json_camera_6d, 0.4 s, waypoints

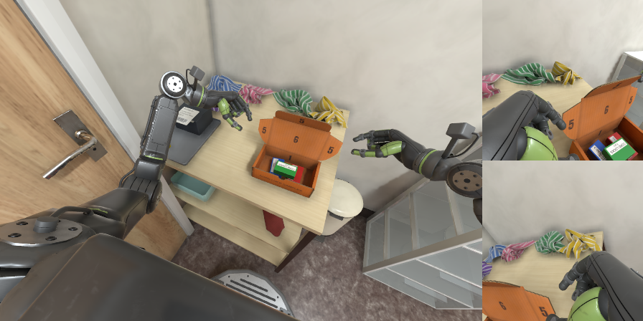R 327 -43 520, -76 4 64, 44 -70 57, 21, tips 15 21 124, 16 72 125, 6 43 75, -10 40 66, -22 39 60. L 9 -121 578, 60 74 29, -60 66 -45, 22, tips 15 -21 124, 15 -72 125, 6 -44 74, -10 -40 66, -22 -39 59. Base. Camera 1335, 0 -62 -78
{"right": {"position": [0.327, -0.043, 0.520], "rotation": [-0.475, -0.714, -0.515, 0.437, -0.699, 0.566], "gripper": 0.021, "thumb": [0.015, 0.021, 0.124], "index": [0.016, 0.072, 0.125], "middle": [0.006, 0.043, 0.075], "ring": [-0.010, 0.040, 0.066], "little": [-0.022, 0.039, 0.060]}, "left": {"position": [0.009, -0.121, 0.578], "rotation": [0.524, -0.097, -0.846, -0.602, 0.660, -0.448], "gripper": 0.022, "thumb": [0.015, -0.021, 0.124], "index": [0.015, -0.072, 0.125], "middle": [0.006, -0.044, 0.074], "ring": [-0.010, -0.040, 0.066], "little": [-0.022, -0.039, 0.059]}, "base": [0.000, 0.000, 0.000]}

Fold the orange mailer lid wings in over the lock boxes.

{"right": {"position": [0.327, -0.043, 0.520], "rotation": [-0.474, -0.714, -0.515, 0.437, -0.699, 0.566], "gripper": 0.021, "thumb": [0.015, 0.021, 0.124], "index": [0.015, 0.072, 0.125], "middle": [0.006, 0.043, 0.075], "ring": [-0.011, 0.040, 0.066], "little": [-0.022, 0.039, 0.059]}, "left": {"position": [0.016, -0.145, 0.598], "rotation": [0.497, -0.339, -0.799, -0.412, 0.718, -0.561], "gripper": 0.022, "thumb": [0.015, -0.021, 0.124], "index": [0.015, -0.072, 0.125], "middle": [0.006, -0.043, 0.074], "ring": [-0.010, -0.040, 0.066], "little": [-0.021, -0.039, 0.060]}, "base": [0.000, 0.000, 0.000]}
